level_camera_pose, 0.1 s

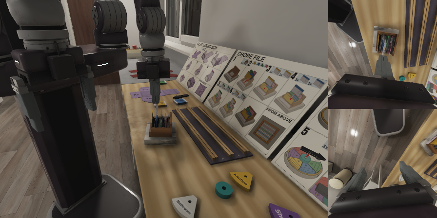R -193 161 309, 0 100 0, 62 0 79, 94. L -25 220 522, 4 100 0, 100 -4 -6, 0. Base. Camera 1140, 0 44 90, 100 0 0
R452540327500600500562500579094 L494555380504600500600496494000 B500500500

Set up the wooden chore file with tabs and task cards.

L491556382503600500600497492000
